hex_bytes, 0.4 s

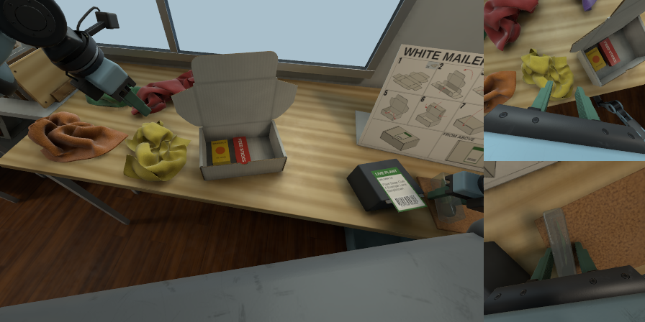R 550 479 219, 9 97 24, 93 0 -36, 41. L -239 277 355, 17 94 29, 82 3 -57, 44. Base. Camera 1282, 0 81 58, 100 0 0

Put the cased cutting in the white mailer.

800800800800800800ADF80080080080080080099C800800800
